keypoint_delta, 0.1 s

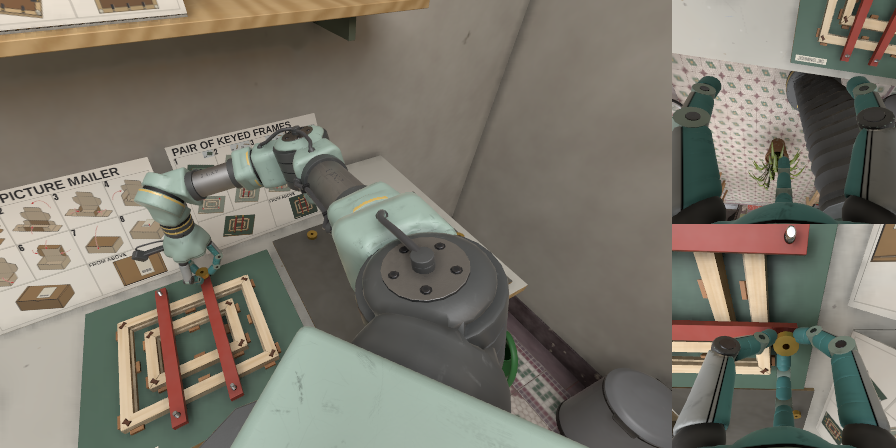R -317 607 453, 0 100 0, 2 0 100, 22, tips 0 -17 146, 18 10 146, -17 10 146. L -415 340 13, 0 100 0, 42 0 91, 142, tips 0 82 147, 71 -41 147, -71 -41 147. Base. Head -65 44. Camera 685, 0 70 71, 100 0 0

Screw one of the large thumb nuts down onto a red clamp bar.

R499504499499500516502499486t500516492i480488488m520488489 L500500500500500500500500500 B500500500
